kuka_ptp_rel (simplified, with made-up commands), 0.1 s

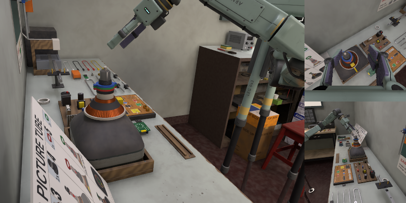R joints -26 106 64 89 84 72 -14, 783 -312 1108, 40 -58 -71, -83 -56 -1, 72. Torso joints 591. Base. Camera 1207 215 1209, -69 -62 -38, -69 72 8

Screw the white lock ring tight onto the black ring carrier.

PTP_REL {A1 0.09, A2 0.06, A3 0.05, A4 -0.02, A5 0.04, A6 0.00, A7 -0.06}
SET_base({forward -0.8, left -15.1, turn_left -0.02})
